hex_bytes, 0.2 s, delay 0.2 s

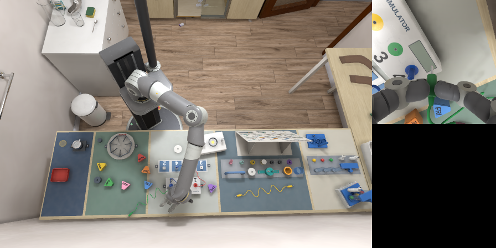R -39 1354 2, -17 98 -1, -49 -10 -87, 5, tips 0 -17 159, 30 95 176, 0 11 161, -30 94 176. Base. Camera 2279, 3 94 33, 100 -3 0

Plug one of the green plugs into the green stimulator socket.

8BF77081A7DC63975DFFF800800800800800800800800800800800800800800800
